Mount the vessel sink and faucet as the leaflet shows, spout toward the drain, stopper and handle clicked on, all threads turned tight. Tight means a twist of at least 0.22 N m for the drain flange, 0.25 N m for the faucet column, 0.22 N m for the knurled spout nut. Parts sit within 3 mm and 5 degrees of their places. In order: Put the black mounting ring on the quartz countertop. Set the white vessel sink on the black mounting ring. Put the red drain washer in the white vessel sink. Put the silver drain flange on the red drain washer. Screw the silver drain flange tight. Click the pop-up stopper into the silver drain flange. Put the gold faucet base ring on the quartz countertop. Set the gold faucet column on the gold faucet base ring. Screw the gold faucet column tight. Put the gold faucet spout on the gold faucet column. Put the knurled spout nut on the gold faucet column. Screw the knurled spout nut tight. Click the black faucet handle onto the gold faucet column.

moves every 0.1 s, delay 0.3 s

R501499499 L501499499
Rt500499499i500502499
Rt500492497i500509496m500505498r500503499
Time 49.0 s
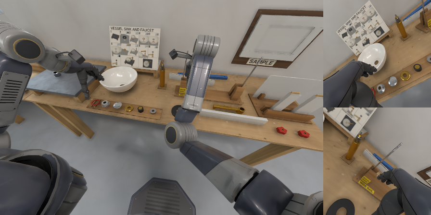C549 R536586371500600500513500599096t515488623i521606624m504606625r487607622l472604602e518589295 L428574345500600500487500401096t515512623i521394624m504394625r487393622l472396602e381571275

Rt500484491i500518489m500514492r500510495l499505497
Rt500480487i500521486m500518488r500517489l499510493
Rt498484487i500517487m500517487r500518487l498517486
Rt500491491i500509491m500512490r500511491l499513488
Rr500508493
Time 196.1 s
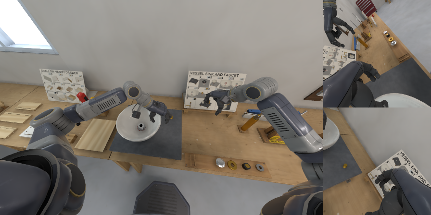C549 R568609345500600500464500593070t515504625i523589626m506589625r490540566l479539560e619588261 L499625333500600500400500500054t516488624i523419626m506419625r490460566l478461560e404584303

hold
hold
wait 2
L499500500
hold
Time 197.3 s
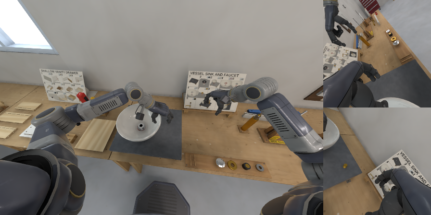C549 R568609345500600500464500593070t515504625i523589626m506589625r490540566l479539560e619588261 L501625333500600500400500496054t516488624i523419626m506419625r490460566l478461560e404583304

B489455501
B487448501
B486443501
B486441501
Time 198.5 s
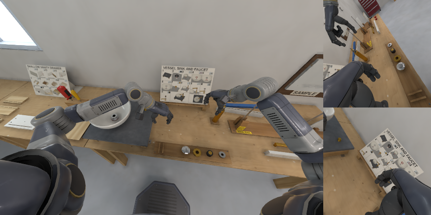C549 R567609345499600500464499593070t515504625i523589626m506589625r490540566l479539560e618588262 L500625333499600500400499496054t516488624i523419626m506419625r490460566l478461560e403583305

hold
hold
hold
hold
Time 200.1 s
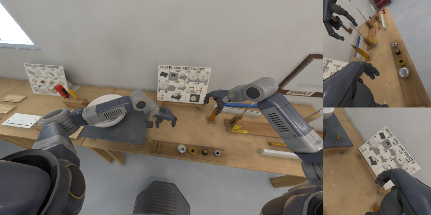C549 R568609345500600500464500593070t515504625i523589626m506589625r490540566l479539560e619588261 L506632330500600500402500482069t515495624i524411626m506411625r490460566l478461560e407587305

L521527490500482500500
L521527490501482500500
L521526490501482500500e529527492
L521526490501483500500e530524491
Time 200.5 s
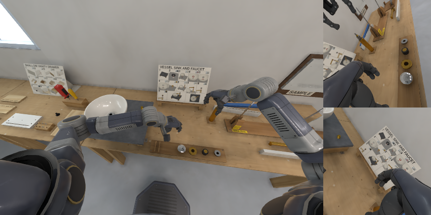C549 R568609345500600500464500593070t515504625i523589626m506589625r490540566l479539560e619588261 L517645325500600499412500453069t515495624i524411626m506411625r490460566l478461560e416598305

L521526491501483500500e531524489
L519524492500484500500e529520490
L516520493500486500500
L510513494501490500500
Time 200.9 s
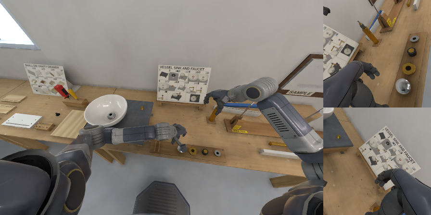C549 R568609345500600500464500593070t515504625i523589626m506589625r490540566l479539560e619588261 L527657321500600500427500431069t515495624i524411626m506411625r490460566l478461560e429610301

L506508496501494499500
L502504498
hold
hold
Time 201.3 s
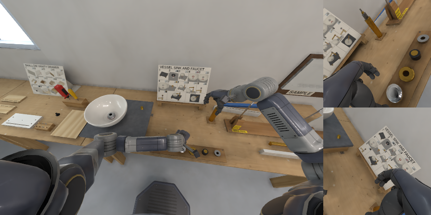C549 R568609345500600500464500593070t515504625i523589626m506589625r490540566l479539560e619588262 L534666318499600500443500418069t515495624i524411626m506411625r490460566l478461560e440617297

L499499499
hold
L499505499
L500512499
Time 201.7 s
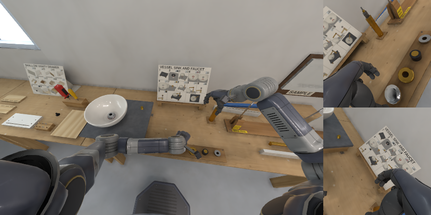C549 R568609345500600500464500593070t515504625i523589626m506589625r490540566l479539560e619588262 L535667318500600500445500417069t515495624i524411626m506411625r490460566l478461560e441618296

L500520499
L500527499
L499529499500500501500e503503496
L499526499e503502498
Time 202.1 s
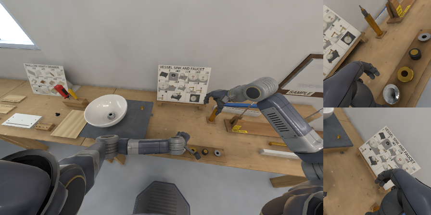C549 R568609345500600500464500593070t515504625i523589626m506589625r490540566l479539560e619588262 L535671318500600500445500417069t515495624i524411626m506411625r490460566l478461560e441619295

L499520500
L499515499
L499509499
L499504499
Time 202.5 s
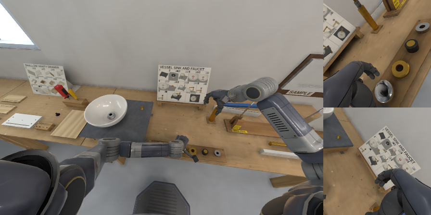C549 R568609345500600500464500593070t515504625i523589626m506589625r490540566l479539560e619588262 L535683318499600500445499417069t515495624i524411626m506411625r490460566l478461560e442621293

L499501499
hold
hold
Lt500495500i500503500m500504500
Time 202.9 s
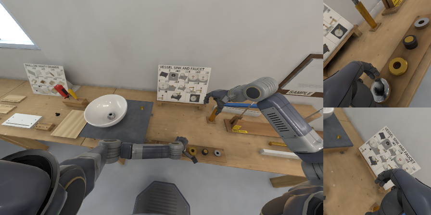C549 R568609345500600500464500593070t515504625i523589626m506589625r490540566l479539560e619588262 L535687318499600500445500417069t515495624i524411626m506411625r490460566l478461560e443622292

Lt500494500i500504500m500505500
Lt500494500m500505500
Lt500495500i500504500m500505500
Lt500496500i500504500m500505500
Lt500496500i500504500m500505500
Lt500496500i500505500m500505500
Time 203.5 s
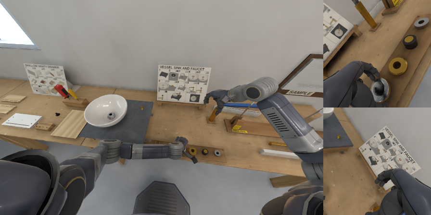C549 R568609345500600500464500593070t515504625i523589626m506589625r490540566l479539560e619588262 L535687318499600500445500417060t515490624i524415626m506415625r490460566l478461560e443622291

Lt500496500i500505500m500505500
Lt500501500i500506500m501500500
Li500502500
Lt501487498i499506499m500506498r500500499l500500499
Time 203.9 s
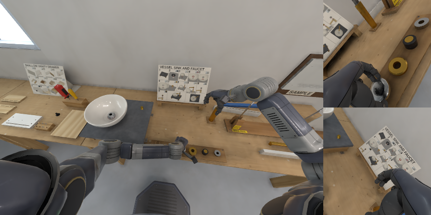C549 R568609345500600500464500593070t515504625i523589626m506589625r490540566l479539560e619588262 L535687318499600500445500417051t515486624i524420626m506421625r490460566l478461560e443622292

Lt502471495i498512498m499513497r500500497l501500497
Lt503462490i498517496m499518495
Lt503464490r500500497l501499497
Lt503464490i498519496m500519495r500500497l501499497
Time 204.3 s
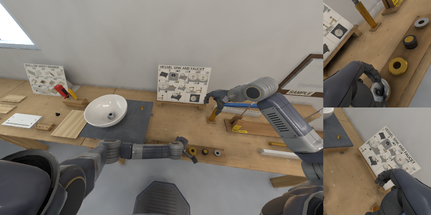C549 R568609345500600500464500593070t515504625i523589626m506589625r490540566l479539560e619588262 L535687318499600500445500417050t515487624i524423626m507422625r490460566l478461559e443622292

hold
Lr500500497l500500498
hold
Lt502463489r500499497l500500498
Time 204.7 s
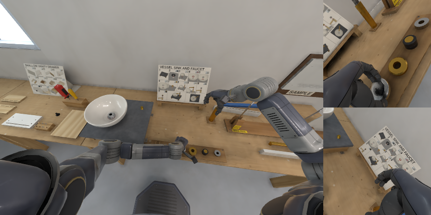C549 R568609345500600500464500593070t515504625i523589626m506589625r490540566l479539560e619588262 L535687318499600500445500417046t515484624i524423625m506423625r490460562l479461556e443622292

hold
hold
L499498499r499499498l500499499
L499495499
L499489500
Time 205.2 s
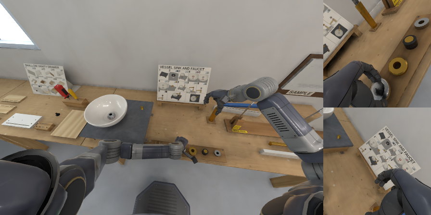C549 R568609345500600500464500593070t515504625i523589626m506589625r490540566l479539560e619588262 L535687318499600500445500417046t515484624i524423625m506423625r490459558l479460553e443622292

L498482500r500499499l500499499
L492476502500498499500e492495505
L486471505500497499500
L477467509500495500500
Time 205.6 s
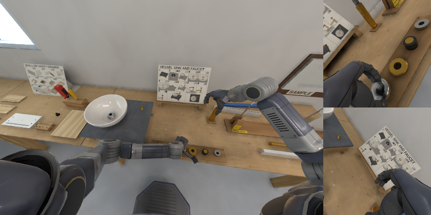C549 R568609345500600500464500593070t515504625i523589626m506589625r490540566l479539560e619588262 L535684318499600500445500417046t515484624i524423625m506423625r490458556l478459552e442621292

L469466511500493500500
L464465513500491500500e475493499
L461465514500490501500e475491500
L460466515500490501500e475491499
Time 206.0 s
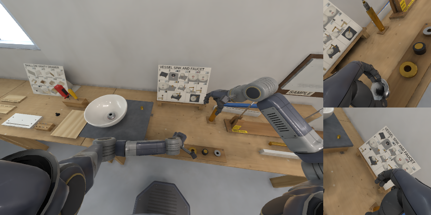C549 R568609345500600500464500593070t515504625i523589626m506589625r490540566l479539560e619588262 L531674320500600500448500415046t515484624i524423625m506423625r490457556l478458551e436620293

L460466515500491500500e476492498
L460465515499491500500e477491498
L460465515499490500500e479490498
L460465515500490501500e481489499
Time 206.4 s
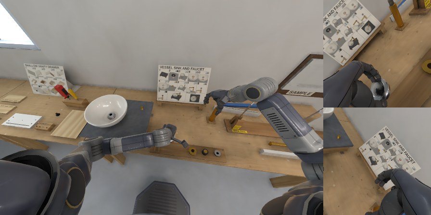C549 R568609345500600500464500593070t515504625i523589626m506589625r490540566l479539560e619588261 L513657327500600500462500408046t515484624i524423625m506423625r490457556l478458551e425617292

L461465515500491501500e482488500
L461465515500491500500e483487500
L461466515500490500500e484487500
L460467515500490500500e485486500
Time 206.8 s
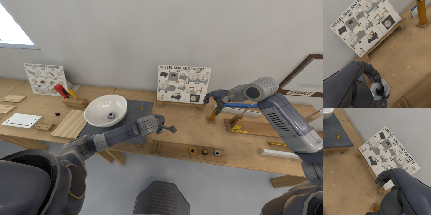C549 R568609345500600500464500593070t515504625i523589626m506589625r490540566l479539560e619588262 L496642334500600500476500403046t515484624i524423625m506423625r490457556l478458551e415612290

L460469515500491501500e484486500
L458475516500491501500e484488496
L455482517500490500500e483491490
L452490518500490500500e483495485
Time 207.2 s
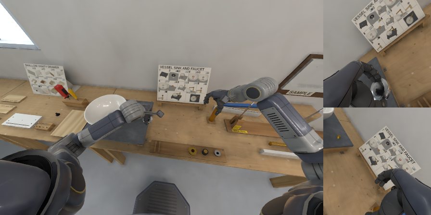C549 R568609345500600500464500593070t515504625i523589626m506589625r490540566l479539560e619588261 L479627341501600500490500400046t515484624i524423625m506423625r490457556l478458551e408607289

L451495518500491500500e485497483
L450498519500490500500e487497484
L450499519501490501500e489497485
L450501519501491501500e490497487
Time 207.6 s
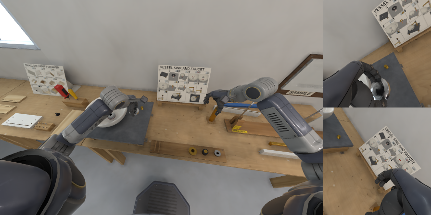C549 R568609345500600500464500593070t515504625i523589626m506589625r490540566l479539560e619588261 L459619349500600500505500400046t515484624i524423625m506423625r490457556l478458551e400603285

L450502519500490500500e491496490
L453508518500490500500e495499492
L456515517501490500500e498502492
L459524515501491501500
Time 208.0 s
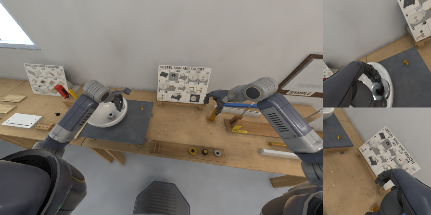C549 R568609345500600500464500593070t515504625i523589626m506589625r490540566l479539560e619588261 L437619358500600500519500402046t515484624i524423625m506423625r490457556l478458551e395602278

L462529513500491501500
L467530512500491500500
L473527510501492500500
L482519507501495501500
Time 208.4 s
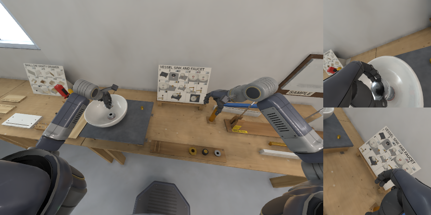C549 R568609345500600500464500593070t515504625i523589626m506589625r490540566l479539560e620588261 L417626366500600500533500406046t514484624i524423625m506423625r490457556l478458551e394602274

L489511503501497501500e500500500
L495504501
L499500499
L501499499500500500500
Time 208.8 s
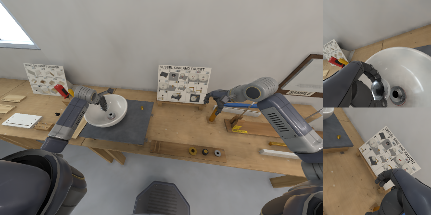C549 R568609345500600500464500593070t515504625i523589626m506589625r490540566l479539560e620588261 L405637370500600499544499410046t514484624i524423625m506423625r490457556l478458551e396606273

hold
L501500499
L503505498
L506512497
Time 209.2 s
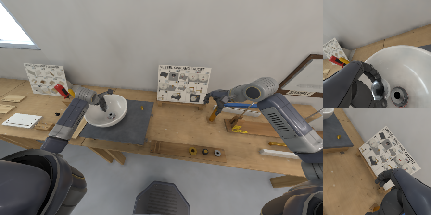C549 R568609345500600500464500593070t515504625i523589626m506589625r490540566l479539560e620588262 L403639371500600500545500411046t514484624i524423625m506423625r490457556l478458551e395605273

L508519497
L509523497
L507520497
L504515498
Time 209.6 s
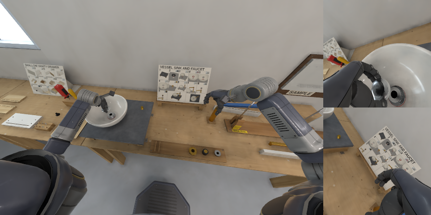C549 R568609345500600500464500593070t515504625i523589626m506589625r490540566l479539560e620588261 L405643371500600500545500410046t514484624i524423625m506423625r490457556l478458551e396607272

L502512498
L501510499
L500507499e499499500
L500504499
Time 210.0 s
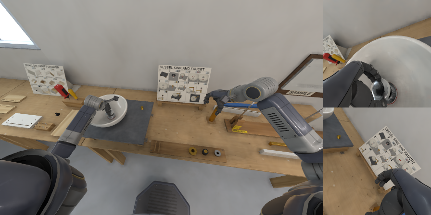C549 R568609345500600500464500593070t515504625i523589626m506589625r490540566l479539560e620588261 L408651370500600500545500411046t514484624i524423625m506423625r490457556l478458551e400611270

hold
L500500499
hold
hold
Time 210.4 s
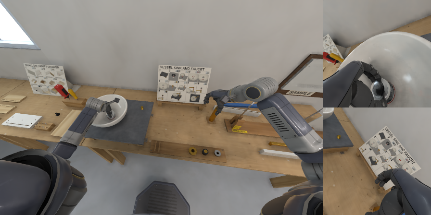C549 R568609345500600500464500593070t515504625i523589626m506589625r490540566l479539560e620588261 L408654370500600500545500411046t515484624i524423625m506423625r490457556l478458551e400612270

L500501499t505458486i498522495m500522493
L500504499t505454482i497524493m500524491
L500507499t506453482i497525494
L500508499m499524491
L500512498r500499500
L500516498
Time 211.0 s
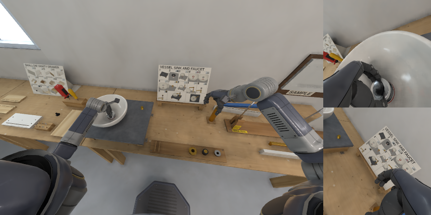C549 R568609345500600500464500593070t515504625i523589626m506589625r490540566l479539560e620588262 L408655370500600500545500411046t515484624i524424625m507423625r490457556l478458551e400612270

L499517499
L499519499
hold
hold
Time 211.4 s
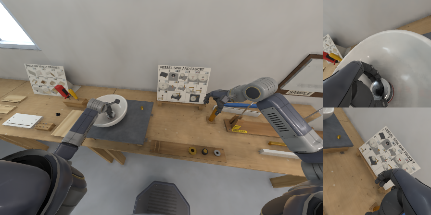C549 R568609345500600500464499593070t515504625i523589626m506589625r490540566l479539560e619588263 L407656371500600501544501410046t515484624i524424626m506423625r490457556l478458551e400613271

L499515498
L499512498
L499506498
L499501498
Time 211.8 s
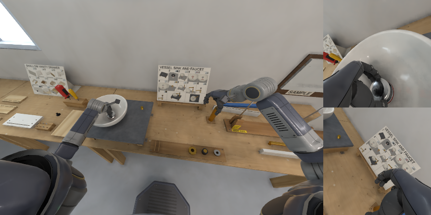C549 R567609346500600500464499593070t515504625i523589626m506589625r490540566l479539560e619588263 L407656372499600502544502410046t515485624i524424625m506424624r490457556l478458551e400613271

L499498498
L500496498
L500495498
hold
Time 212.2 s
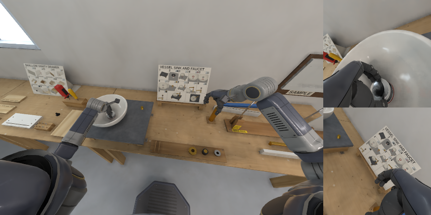C549 R568609345500600500464500593070t515504625i523589626m506589625r490540566l479539560e619588262 L408656371500600500544500410046t515485624i524425625m506424624r490457556l478458551e401613270

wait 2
Lt502474495i499513498m500512497
Lt500501500i500501500m500501500
Lt500502500i500499500m500499500
Lt500502500i499497500m500498500
Lt500502500i499496500m500496500
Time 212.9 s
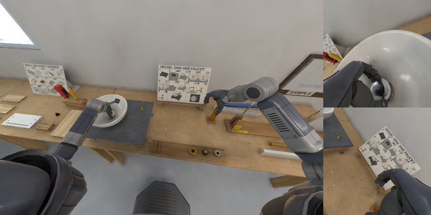C549 R568609345500600500464500593070t515504625i523589626m506589625r490540566l479539560e620588261 L408655370500600500544500410046t515485624i524424626m506424625r490457556l478458551e401613269

Lt500507500i500492500m500492500r500501502l500501501
L500501499t500510500i500490500m500488500r500504504l501503503
Lt500507500m500493500r500501505l501502505
Lt500502500i500497500r500501503
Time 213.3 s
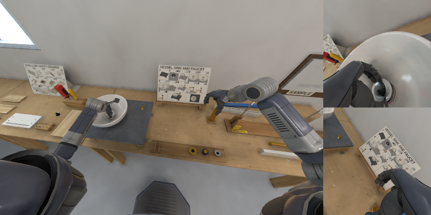C549 R568609345500600500464500593070t515504625i523589626m506589625r490540566l479539560e620588262 L408654370500600500545500411052t515488625i524421626m506421625r490457556l478458551e401612270

Lr500499504l500500502
Lr500499503l500500502
Lt500499500r500499503
Lr500500502l500500502
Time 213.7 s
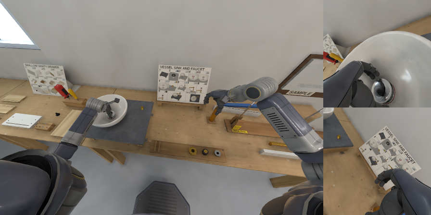C549 R568609345500600500464500593070t515504625i523589626m506589625r490540566l479539560e620588261 L408655370500600500545500411070t515496625i524411626m506411625r490459561l479461555e401612269

hold
Lr500501501l500500502
Ll501500502
Lr500501501
hold
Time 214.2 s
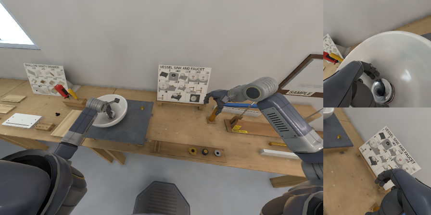C549 R568609345500600500464500593070t515504625i523589626m506589625r490540566l479539560e620588262 L408655370500600500545500411069t515495625i524412626m506411625r490459565l478461558e401612270

L500497499
L500494499
L503487498500501500500
L507479496500502500500e493492503
L512471494500504500500
L519464492500507500500
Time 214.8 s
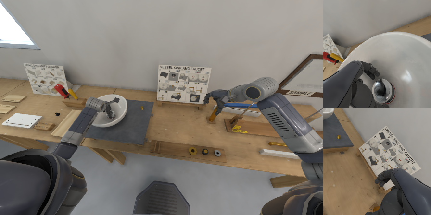C549 R568609345500600500464500593070t515504625i523589626m506589625r490540566l479539560e620588262 L408653370500600500545500411069t515495625i524412626m506411625r490460566l479461560e401612270

L525460490500509500500
L529459489500510500500e492486509
L531461488500511499500e492485511
L533463487500511499500e495487513
